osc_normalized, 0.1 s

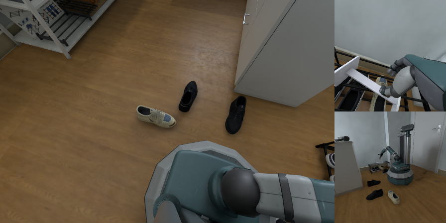R 227 -735 364, 31 -5 -95, -21 -98 -2, 44, tips 16 17 124, 21 76 125, 4 76 125. Base. Head 20 63. Camera -1 194 948, 43 15 -89, 34 -94 0

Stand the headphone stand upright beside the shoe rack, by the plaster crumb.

[0.001, -0.004, -0.047, 0.000, 0.000, 0.000, 0.10, 0.000, 0.006, 0.000, 0.000, 0.000, 0.000, 0.000, 0.000, 0.000, 0.000, 0.000, 0.000, 0.000, 0.000]
